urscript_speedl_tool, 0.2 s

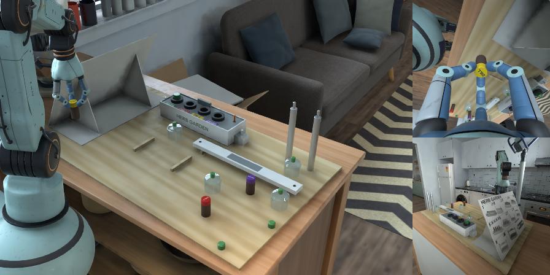R -408 681 1257, -1 100 3, 65 -1 76, 21, tips 0 -18 146, 16 9 146, -17 9 146. Base. Camera 889, 0 54 84, 100 0 0

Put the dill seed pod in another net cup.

speedl(in_tool([-0.166, 0.156, -0.025, 0.00, 0.00, 0.00]), a=5)
rq_move(244)
set_thumb([0.000, 0.000, 0.000])
set_index([0.000, 0.000, 0.000])
set_middle([0.000, 0.000, 0.000])
set_base([0.000, 0.000, 0.00])
